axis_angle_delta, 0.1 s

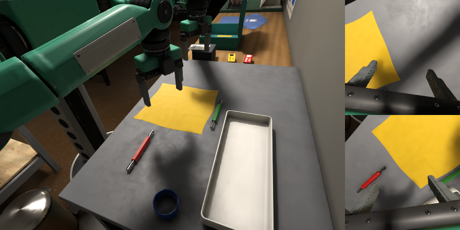R 548 -117 132, 0 0 -100, 50 87 0, 101. L 554 173 133, -1 0 -100, 50 87 -1, 101. Camera 767 -495 417, -36 67 -65, 92 39 -10

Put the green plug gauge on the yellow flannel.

right position: -1.2 -2.3 -0.5; rotation: 0.00 0.00 -1.00 13.0; gripper: 9.8
left position: 2.6 -4.1 -0.3; rotation: -0.03 -0.01 -1.00 13.5; gripper: 9.8
